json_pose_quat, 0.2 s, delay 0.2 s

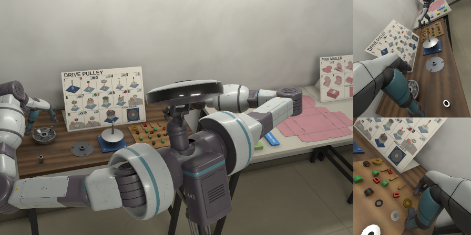R 627 -444 23, 1 6 -100, 100 9 1, 24, tips 24 27 133, 25 88 135, 9 54 93. L 784 217 153, 0 0 -100, -23 97 0, 119, tips 21 14 152, 30 -130 153, 6 -130 155. Camera -622 759 1326, 58 -57 -59, -62 -77 13
{"right": {"position": [0.627, -0.444, 0.023], "rotation": [0.018, -0.674, -0.738, -0.026], "gripper": 0.024, "thumb": [0.024, 0.027, 0.133], "index": [0.025, 0.088, 0.135], "middle": [0.009, 0.054, 0.093]}, "left": {"position": [0.784, 0.217, 0.153], "rotation": [0.001, 0.116, -0.993, 0.000], "gripper": 0.119, "thumb": [0.021, 0.014, 0.152], "index": [0.030, -0.130, 0.153], "middle": [0.006, -0.130, 0.155]}}

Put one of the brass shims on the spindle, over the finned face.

{"right": {"position": [0.628, -0.436, 0.017], "rotation": [0.019, -0.674, -0.738, -0.030]}, "left": {"thumb": [0.021, 0.013, 0.152], "index": [0.030, -0.130, 0.154]}}
